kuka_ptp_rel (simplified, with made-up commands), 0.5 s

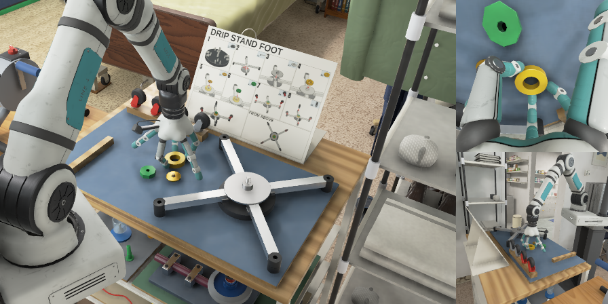R joints -32 40 105 0 35 12, 501 279 28, 0 0 -100, 94 34 0, 55, tips 0 -35 147, 112 -37 130, 21 28 146, -21 30 147, -112 -36 129. Torso joints 696. Base. Camera -55 -645 908, 49 61 -62, 80 -60 5

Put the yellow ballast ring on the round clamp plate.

PTP_REL {A1 4.81, A2 -5.48, A3 2.68, A4 -0.02, A5 2.92, A6 -4.28}
GRIP(35.7)
SET_thumb({thumb_x 0.0, thumb_y 28.2, thumb_z -19.3})
SET_index({index_x -10.2, index_y 2.8, index_z 8.6})
SET_middle({middle_x -16.6, middle_y -22.3, middle_z -16.0})
SET_ring({ring_x 17.0, ring_y -24.0, ring_z -16.8})
SET_little({little_x 8.9, little_y 3.4, little_z 7.3})
